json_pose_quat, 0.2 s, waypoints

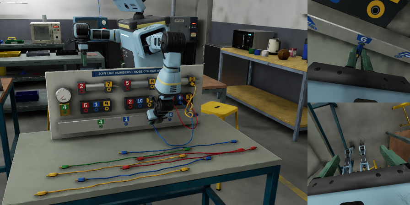R 345 -119 326, 0 0 -100, 0 -100 0, 110. L 59 393 74, 6 -72 -69, -100 -9 1, 13. Base. Camera 580 1835 671, -33 -89 -30, -94 34 1
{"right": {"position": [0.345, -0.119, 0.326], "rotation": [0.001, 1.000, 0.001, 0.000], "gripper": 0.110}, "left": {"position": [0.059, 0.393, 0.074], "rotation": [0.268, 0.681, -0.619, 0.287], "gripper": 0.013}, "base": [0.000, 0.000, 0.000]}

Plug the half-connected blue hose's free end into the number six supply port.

{"right": {"position": [0.346, -0.120, 0.326], "rotation": [0.000, 1.000, 0.001, 0.000]}, "left": {"position": [0.058, 0.380, 0.074], "rotation": [0.280, 0.676, -0.613, 0.298], "gripper": 0.000}}
